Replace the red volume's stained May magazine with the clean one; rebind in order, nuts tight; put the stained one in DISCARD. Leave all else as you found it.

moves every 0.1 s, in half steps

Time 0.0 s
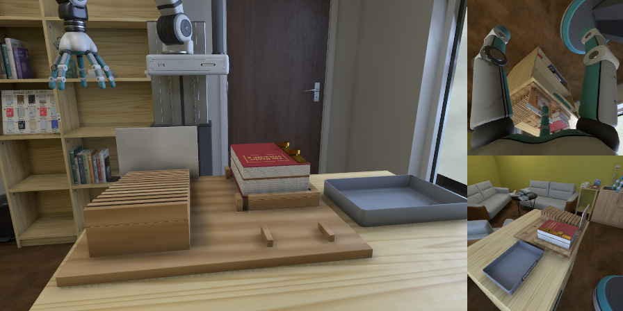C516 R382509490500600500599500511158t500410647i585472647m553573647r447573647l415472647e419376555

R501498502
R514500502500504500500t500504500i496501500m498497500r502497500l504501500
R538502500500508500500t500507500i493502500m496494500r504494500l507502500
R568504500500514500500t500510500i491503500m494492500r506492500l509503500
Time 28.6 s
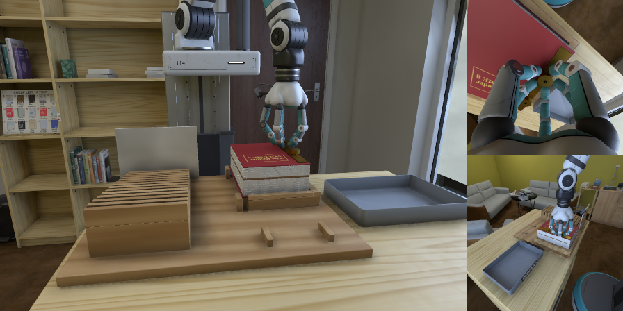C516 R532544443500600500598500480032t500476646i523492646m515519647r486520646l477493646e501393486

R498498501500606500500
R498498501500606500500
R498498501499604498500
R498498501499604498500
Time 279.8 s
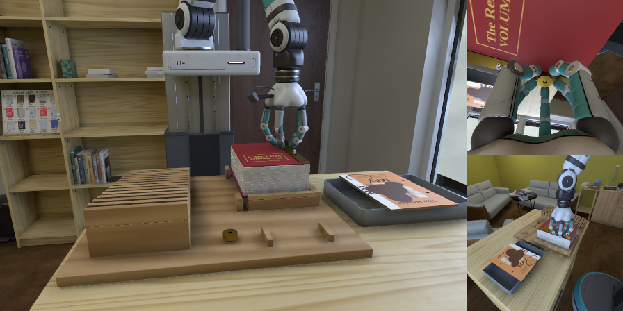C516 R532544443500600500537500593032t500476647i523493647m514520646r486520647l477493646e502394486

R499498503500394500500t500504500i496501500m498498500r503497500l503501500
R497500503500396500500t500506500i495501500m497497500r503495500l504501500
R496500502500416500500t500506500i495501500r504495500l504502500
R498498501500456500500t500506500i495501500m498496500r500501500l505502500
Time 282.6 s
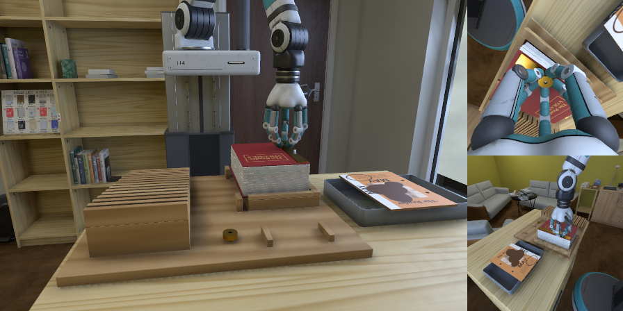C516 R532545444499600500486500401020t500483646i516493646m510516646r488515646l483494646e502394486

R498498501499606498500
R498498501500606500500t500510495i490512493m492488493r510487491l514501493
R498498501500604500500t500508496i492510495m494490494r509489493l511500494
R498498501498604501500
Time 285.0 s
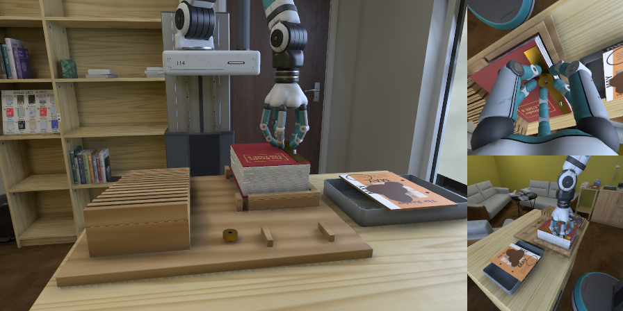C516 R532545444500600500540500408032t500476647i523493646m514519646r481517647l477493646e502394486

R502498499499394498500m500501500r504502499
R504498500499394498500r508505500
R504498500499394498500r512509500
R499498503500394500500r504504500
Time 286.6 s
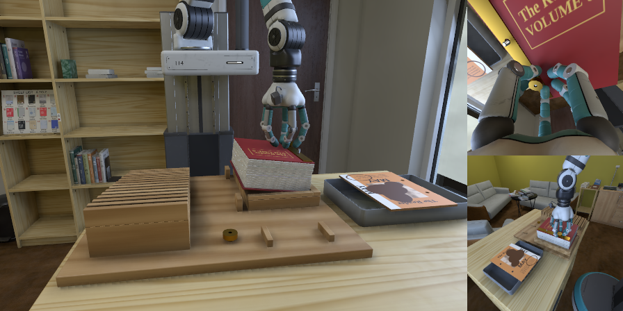C516 R530544443499600501466499594027t500477646i517495645m510516646r487517646l467485649e501394485

Ri497500501m499497501r499502501l507507497
Rm500497501l506507497
Ri498500501m500497501
R512504508498522496500i498500501m500497501l505507497
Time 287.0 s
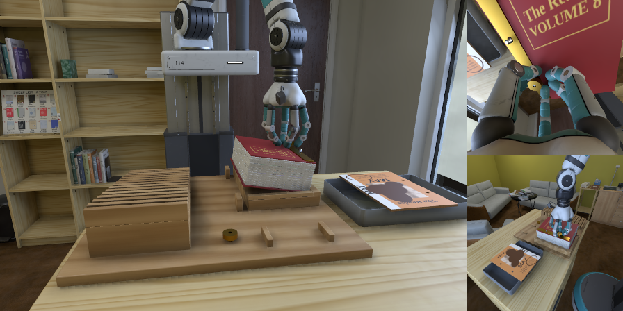C516 R530544442498600500462499593023t500477646i513496645m507512645r487517646l465484649e501394486

R512504508498564496500i498500502m499497502
R512504508498592496500i497501501m498498501l503505498
R512502503498600496500i496501500m497496500
R513500500498602496500i494502499m496495499
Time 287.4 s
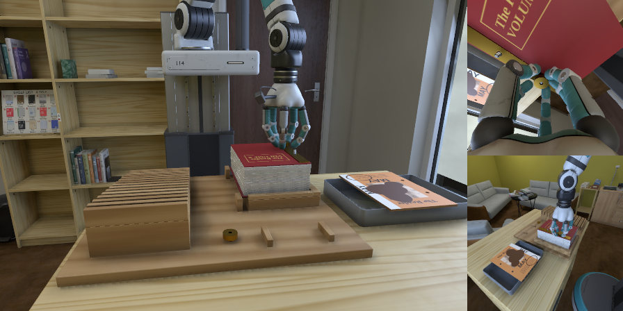C516 R531544444499600500522500597026t500475647i513495648m513508648r487519647l469490646e502394486

R509500500499604498500i497502498m490495500
R506500499499606498500t500502499i494505496m486496500r501498499l501500500
R506500499498608496500t500508497i486509491m483496492r506490495l510503497
R506500499498608496500t500514493i478514485m477491483r512483489l519506492
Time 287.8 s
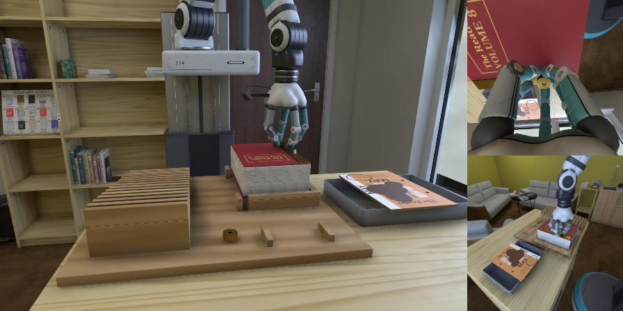C516 R531544444499600501585501553025t500478646i509488647m516496648r487520647l471491646e502394486

R508500499498608496500t500517491i476517481m474489478r515478485l523507488
R507500497499600498500i478517482m477488481r513477485l516505491
R505498496497576499500m477489483
R505496496497550499500t500507495i488515490m484496491r503483492l506501497
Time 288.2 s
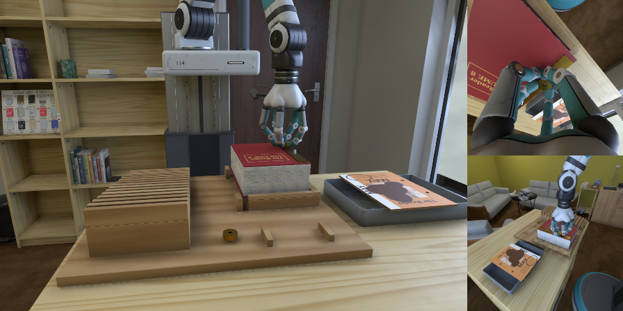C516 R531545444499600501599501488021t500480645i505488645m513497644r496522645l481495642e502394486

R506496495499540498500t500500499i498513497m489504498r496490498l495498502
R498498501500500500500t500498500i502512500m492506500r493492500l492496504
Ri501512499
Ri499510499m493504499l496498501
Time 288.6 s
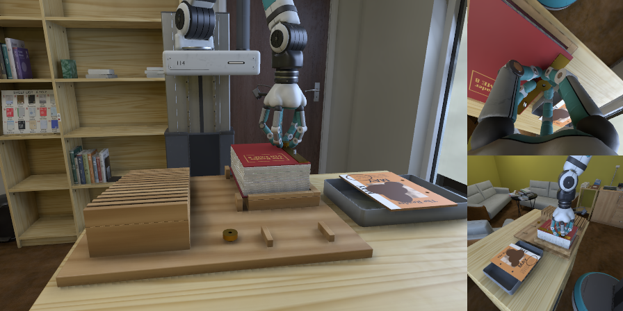C516 R531545445499600501598501482023t500478645i507492646m512500645r492523647l475492645e502394486

Rm494504499
Ri497508498m495503499
Rt500501500i495508498m495502499r498490498l501500500
Rt500505498i490508495m495496496r502487495l506502498
R499502494t500503499i495506497m499501498r500489496l505502499
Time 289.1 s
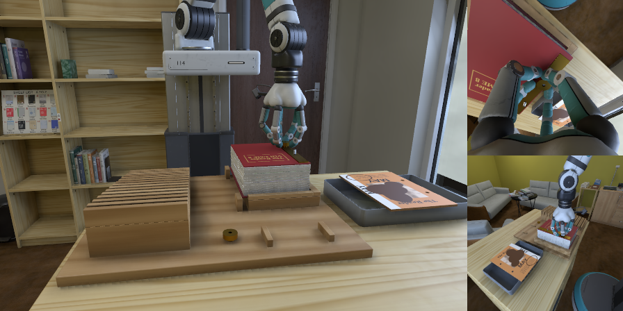C516 R531545445499600501598501482022t500480644i506492647m512500644r492523647l476492644e502394486

R501502493t500497501i506502499m507511501r497494498l502501501
R502502490t500494502i514500500m513518503r494498500l498499503
R502502490t500494502i515499500m513519503r493499500
R501500493i516503500m505515502r494500500
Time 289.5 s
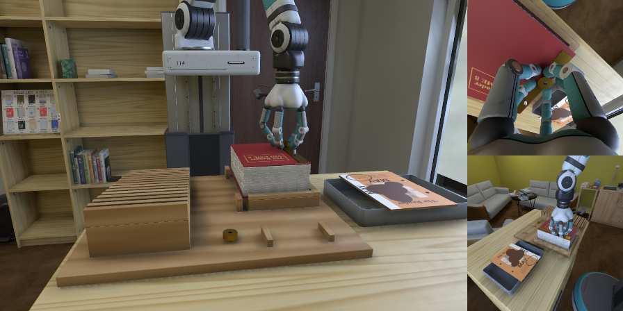C516 R532545443499600501598501481038t500474646i516489645m523517646r487523646l475492646e502394485

R501500497i514501500m499507500r494499500
R500498500i513502500m496503500r495498500
Ri511501501m496500500r496498500
Ri505501501r497498500
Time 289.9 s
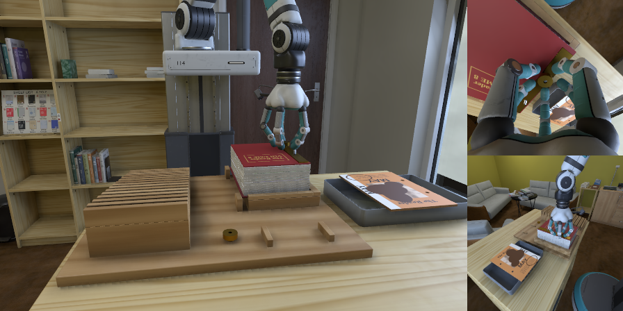C516 R533545443499600501598501481040t500473647i530492645m520522646r483523647l475492647e502395485

Ri497500501m498499500r498497500
Ri495500501m498500500r499497500
Ri495499501
R498500501500498500500t500502500i499499501r500499500l502501500
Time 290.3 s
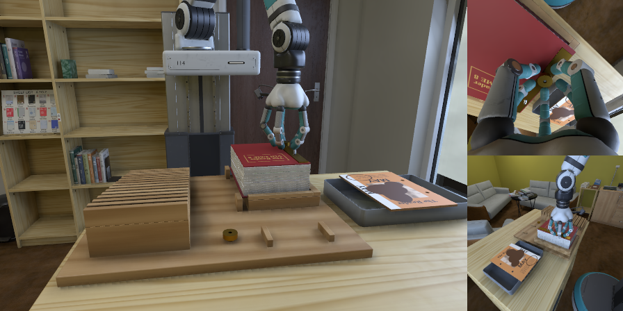C516 R533545443499600501598501481039t500473647i526492646m517522646r482523647l475492647e502394485

R498500501500490500500t500505500i497500500m497497500r501499499l505502500
R496500502500482500500t500505500i495501500r501500499l502501500
R496500502497486499500t500505500m497497500l500501499
R498500501497494499500t500505500i494499500m497497500l499501499
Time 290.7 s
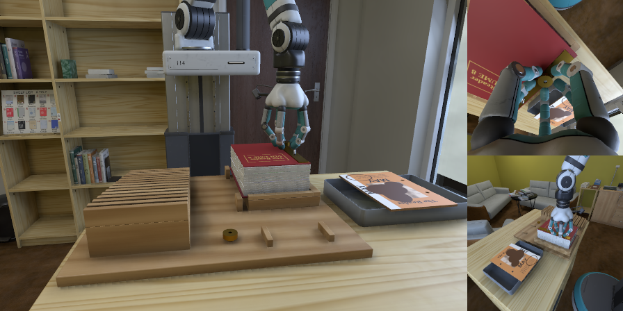C516 R532545443499600501599501490033t500478647i525495647m515519646r483522646l476491647e502394485

Rt500505500i494498500m497497500
Rt500505500i494499500m497497500
Rt500500499i494499500m497497500
R498502501500520500500i494499500m497496500
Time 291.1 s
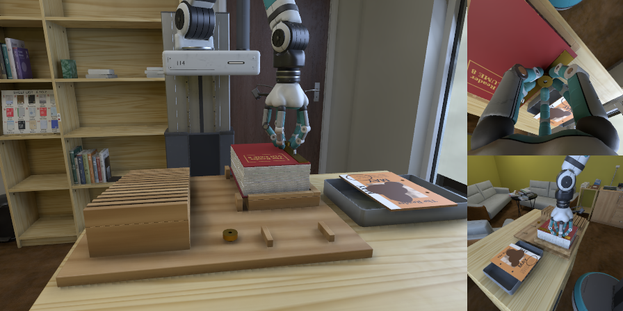C516 R532545443499600501600501490028t500481648i521497647m512516647r483522646l475491647e502394485

R498502501500562500500i493499500m499500500
R497502499498592501500t500503499i497499499m498498499r501499500l502501499
R497502499498604501500t500510495i490505494m492491493r504487495l512504494
R497502499499608498500t500517491i484511488m487483487r504475489l521507489
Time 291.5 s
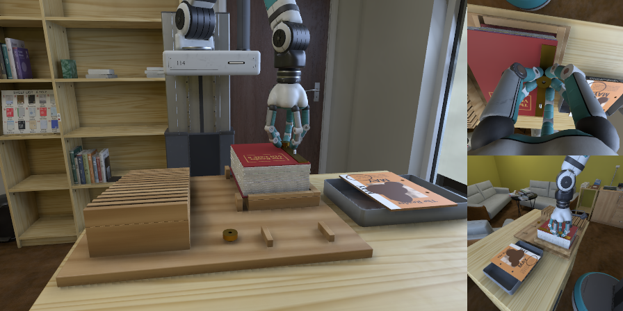C516 R533545443499600501571501429026t500481646i515492646m510513645r494528645l479493645e502394485

R495502498499608498500t500519489i480513485m486481485r501469486l522507487
R497500497500602500500i482513486m487482486r506480489l520505489
R497498497500576500500t500516491i481513486r508488492l518503490
R497498497498550501500m487481486
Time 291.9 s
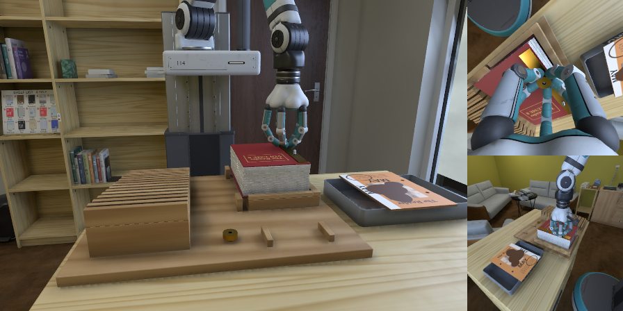C516 R533545443500600502515501401019t500483645i515493645m510513645r493518643l481495644e502395485

R497498497498540501500i482514486m486482486l519502489
R497498497500538500500
R496498500500536500500i482515486l519501489
R496498500498536501500
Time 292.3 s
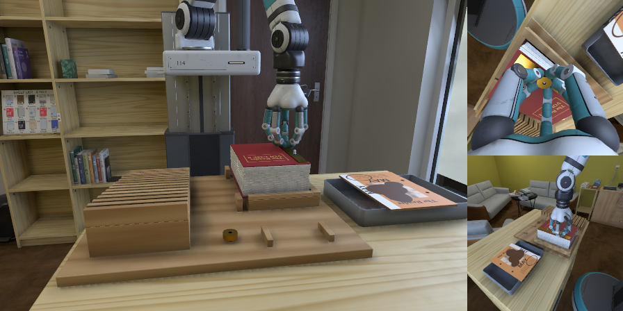C516 R533545443500600501488501401019t500483645i515494645m510513645r493518643l481495644e502395485

R496498500498536501500r507487492l519500490
R496498500499536498500
R496498500499536498500i482516485l520499489
R496498500500536500500
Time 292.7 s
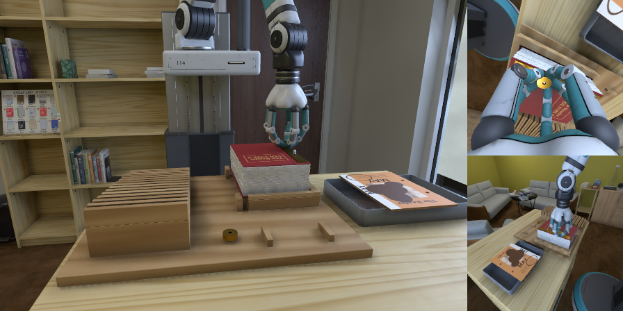C516 R533545443501600501463501407019t500483645i515494645m510513645r493518643l481494644e502394485

R496498500501536502500
R496498500498536501500
R496498502498550501500
R496498502500578500500i482516485m487480485r509488492l519499490
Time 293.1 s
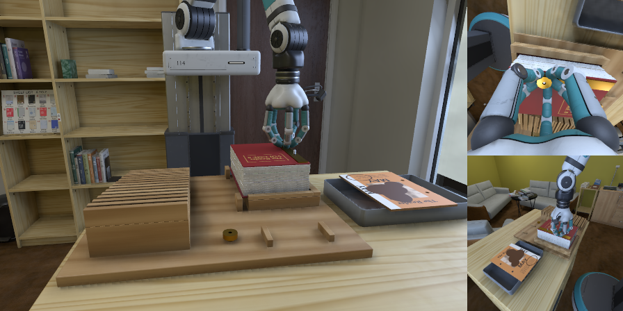C516 R533545443501600500439501421019t500483645i515495645m510513645r493518643l481494644e502394485

R496498502500588500500m488481486
R496498502500568500500
R496498502500546500500i482517485l520498489
R497498503500536500500
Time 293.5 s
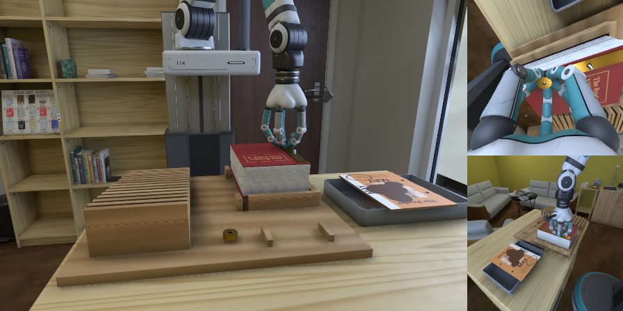C516 R532545443501600500407501463019t500483645i515495645m510513645r493518643l481494644e502394485

R497498503500534500500
R497498503500534500500
R497498503500536500500r509488491l520497490
R497498503500558500500
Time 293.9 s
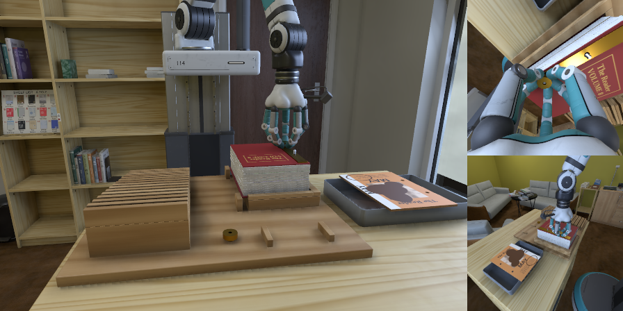C516 R532545442501600500401501485019t500484645i515496645m510513645r494518643l481494644e502394485

R497498503500584500500t499514492i481514485m488482487r509489491l519498490
R497498503500580500500t500507497i490506494m494491495r504494497l509499496
R499498503500556500500t500499500i499500500m499500500r499500500l499500500
R499498503500540500500i500501500m499501500
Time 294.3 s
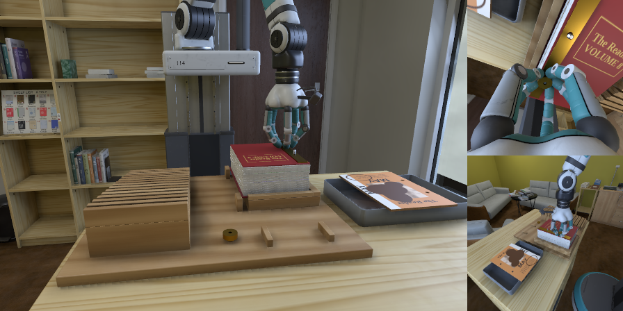C516 R532545442501600499408501540022t500483646i516493646m513513646r495521643l480494644e502394485

R497500503502536499500t500499500i501502500r497499500
R498500505502534499500t500499500i501502499m498501499l499500500
R499500503500534500500t500499500i502502500m498502499r497499500l498499500
R499500503500524500500t500499500m498502499
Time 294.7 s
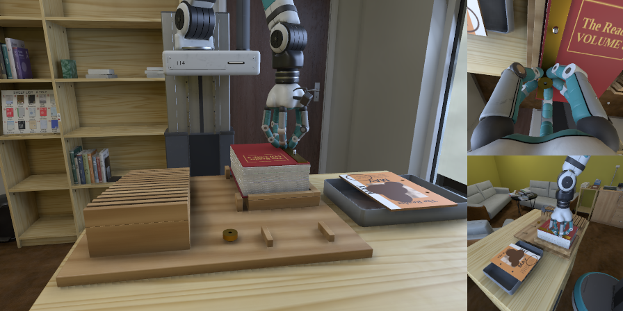C516 R532545442501600499421501562025t500481646i517494645m514515646r492521643l479493644e502394485

R497498503500476500500i502501500m497502499l500499500
R497498503500426500500l501500500
R499500503500404500500m497501499l502501500
R498498501500400500500m498500499r501499500l503501500
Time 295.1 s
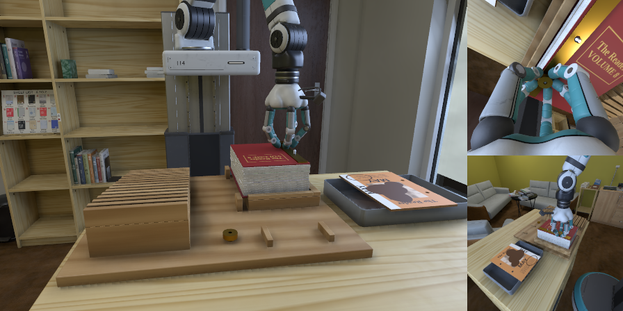C516 R532545443501600500401501513026t500480646i519496645m511517645r491521643l480493644e502394485

R498498501500400500500i500499500
R498498501500400500500m500499500
R498498501500398500500t500500499m501498500
R498498501500396500500r501499499l502502499
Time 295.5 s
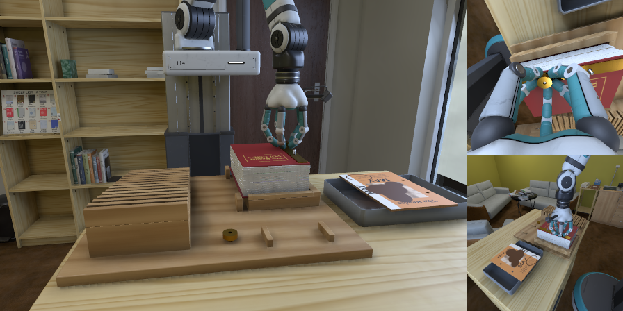C516 R532545443500600500420500441025t500480646i519495645m511516645r492520644l480492645e502394485

R498498501500394500500i499499500m501499500
R498498501500394500500l503503498
R496498502502394499500r501499500
R498498501502394499500l503503498
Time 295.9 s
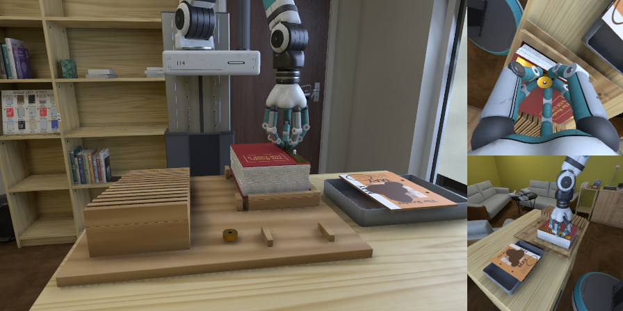C516 R532545443500600501487501401024t500480645i519495646m512516645r493519643l481493645e502394485

R498498501499394498500l503504498
R498498501499394498500t500497501i502498501m501502501r493501503l497501501
R498498501500396500500r494499503l496499502
R500498500500396500500i502499501m501502501r496498503
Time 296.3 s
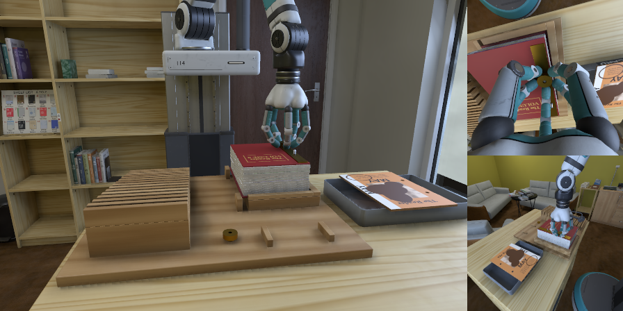C516 R532545443500600501562501421028t500478646i521494646m513517646r488518645l478494646e502395485

R499500503500426500500
R496500502500468500500r502497501
Rr503497501
hold
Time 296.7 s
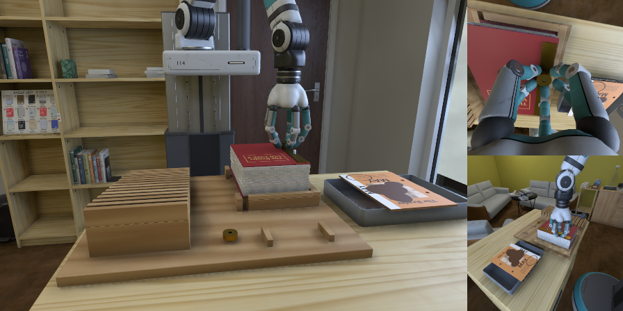C516 R533545442500600501579501439027t500476647i523496647m513518646r489515646l477493646e502394485

Rr503497500
Rr503496500
R495502504500512500500i496498499m500499500r501499500l501500500
R494502505500550500500t500508496i487501494m494491495r506492494l510503495
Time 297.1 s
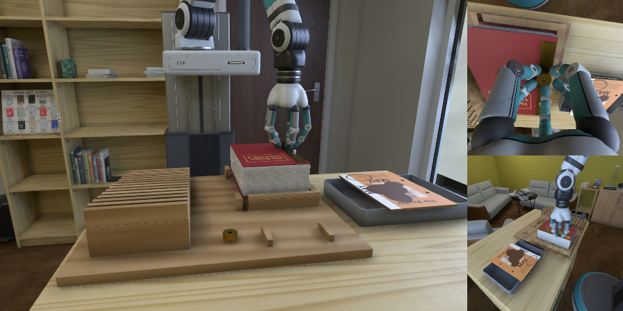C516 R533545442500600500574500432025t500476647i522495647m513518646r491513647l478493646e502394485

R492502506500588500500t500515493i478505488m488484490r511485488l519506490
R494502505503606501500t500518490i476507485m486481486r512479483l522507486
R494500505503610501500t500516492m489486489r509477484l518504489
R494498505500610500500t500515492i481510487m487488489r505475485l519500490
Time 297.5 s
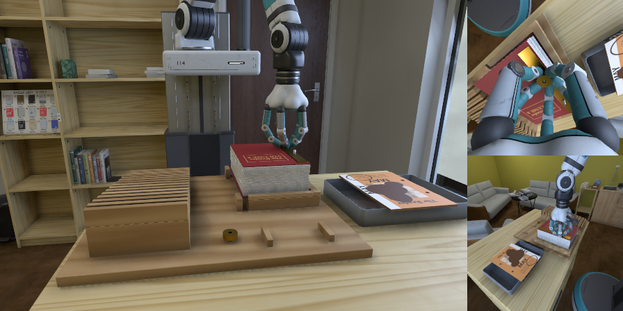C516 R532545442500600501507501400020t500479645i516490645m514509643r499516644l482502643e502395485

R497498503500500500500i482514487m483490489r501473486l518494491
Ri485518488m481493490r500473486l520488491
R495498502i486518488r500473485l521488490
Ri486515489m485493491r501473485l524490488
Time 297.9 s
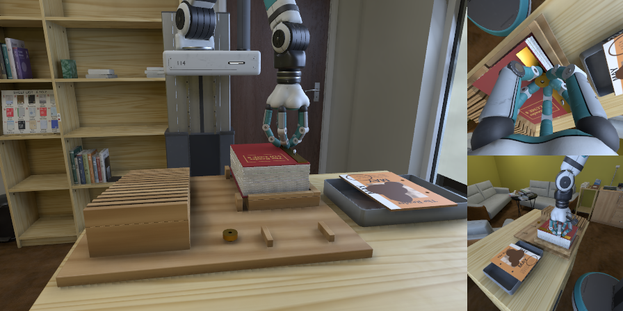C516 R533545442500600501518501402018t500478646i515495644m510509643r496514645l480499644e502395485

hold
Ri486510490m487492491l524492488
Rt500508496i493505496m494497496r503488494l511499495
R490500507t500501500i500501500m499500500r501500500l500501500
R489500509t500499500i501500500m500501500r500501500l499500500
R489500509r499500500
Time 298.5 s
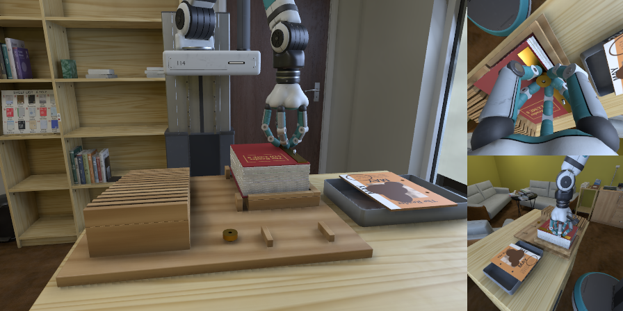C516 R532545443500600501517501402022t500477646i518495645m513511644r497517646l479500644e502394485

R489500509t500499500i500500499m498500499r498499500l499498500
R489500509t500498500i500499499m498500499r497499500l498498500
Rt500498500i500499499m498501498r496499499l497498500
Rt500499500i500499499r496498499l499499500
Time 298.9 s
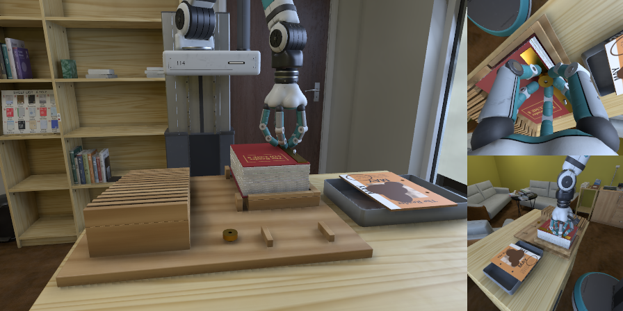C516 R532545443500600501517501402028t500475646i520495645m516514644r494519646l477498644e501394485

Rm496499497r496498499
R494500507i499499499m495499497
Rm494498497r499498499
Rm493498497
Ri499500499m493497497
Rm493496497r501498499
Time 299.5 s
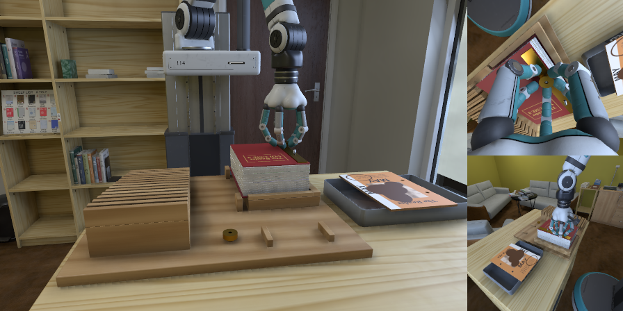C516 R532545443500600501517501402028t500475646i520494644m515515644r491519645l477498644e501394485

Rm492496497r501497499
R492486501i499500500m492495497r502497499
R490464498500500500500m491495497
R479460472500490500500m491494496r502497499
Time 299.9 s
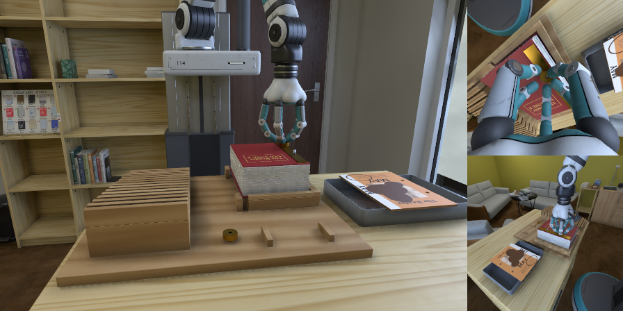C516 R531540442500600501519501402023t500475646i519494644m509512642r493516645l477498644e500392487

R464476435500476500500i501500501m498499499r500501500l500499501
R452494405500466500500t500499500i504499502m505506503r495505501l499497501
R448502392500462500500i505499502m507508505r493506502l499496502
R446502391500460500500m506508504r493504501l498496501
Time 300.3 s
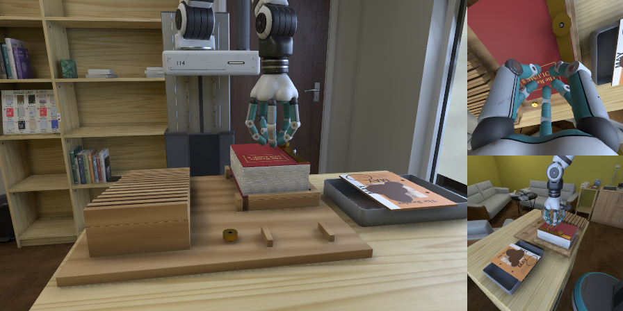C516 R521539421500600502543501410030t500474646i522493646m512517645r488520646l476495646e494395479

R444502391497460499500i503499501r495502501l498497501
R444502391497460499500m502503502
R445502393498460501500m501502501
R447502392498460501500t500499500
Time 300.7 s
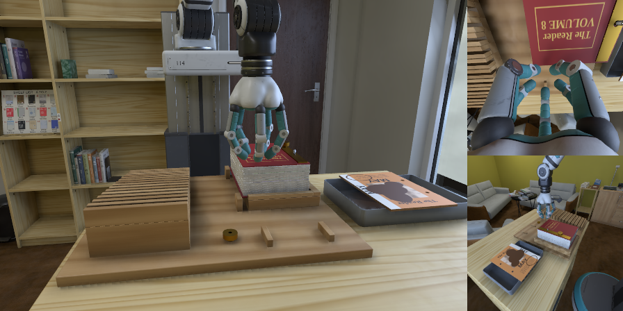C516 R509540397500600501569501427036t500474646i524492646m515521647r485521646l475492646e487405468

R446502391497458499500
R447508394497456499500
R449518402498454501500
R462538425498452501500
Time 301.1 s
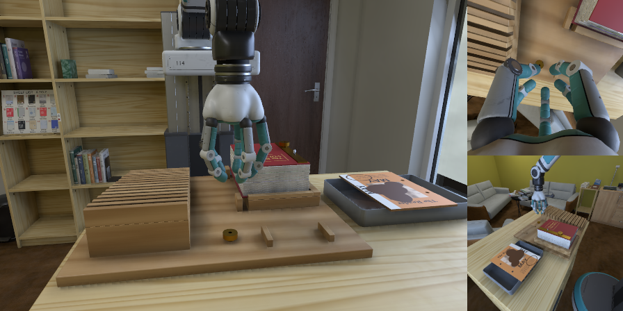C516 R498544374500600501589501454036t500473646i524492646m515521647r485521646l475492646e482421457

R478562457497452499500
R491570484497456499500
R497562499497462499500
R499542503498476501500
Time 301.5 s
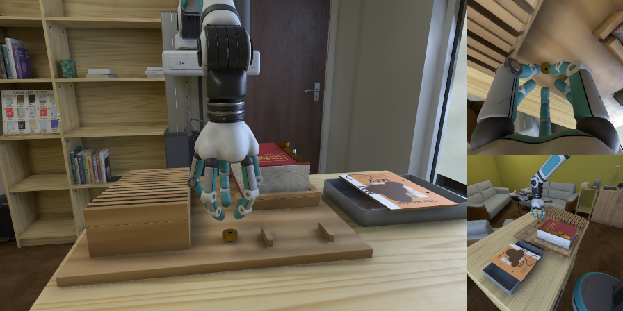C516 R496557370500600501598500482036t500473646i524492646m515521647r485521646l475492646e481435452

R499518503498490501500
hold
hold
hold
R499500503
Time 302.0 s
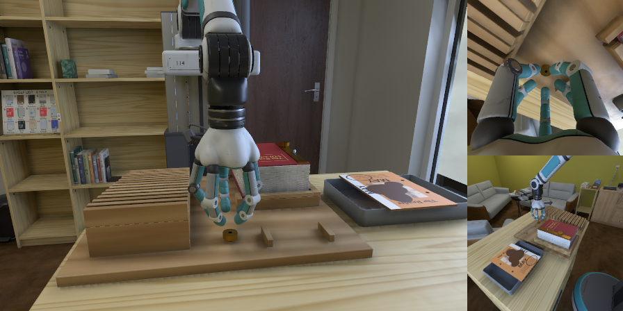C516 R496559370500600500599500486036t500473646i524492646m515521647r485521646l475492646e481437452

R501512502
R503524501
R501530502
R500528500
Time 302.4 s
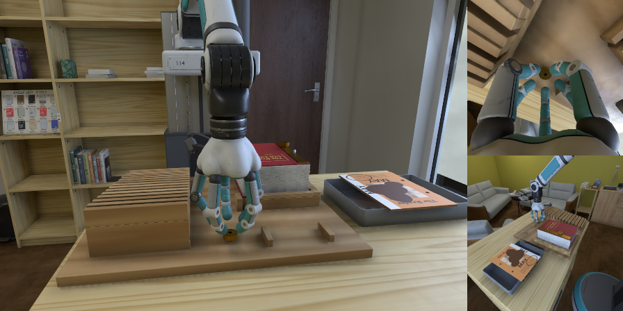C516 R497563370500600500599500486036t500473646i524492646m515521647r485521646l475492646e481441451

R499528503
R499522503
R499512503
hold
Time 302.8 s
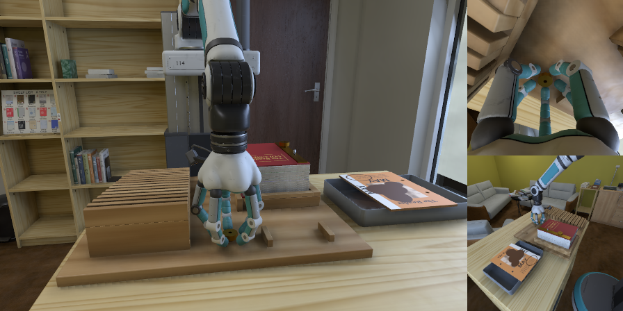C516 R497569370500600500599500486036t500473646i524492646m515521647r485521646l475492646e482445451

hold
Rt500501500i499500500m499498500r501499500l501500500
Rt500504500i496501500m497496500r503496500l504501500
Rm497496500
Rt500504500i496501500m497495500r503496500l504501500
